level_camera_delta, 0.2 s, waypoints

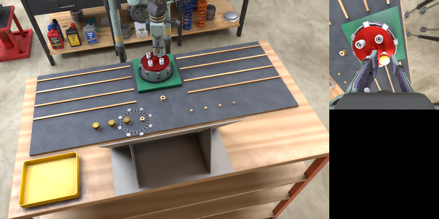R -46 786 937, 0 100 0, 8 0 100, 30. Base. Camera 926, -2 79 61, 100 3 0

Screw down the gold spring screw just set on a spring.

R500500500500471500482 B500500500
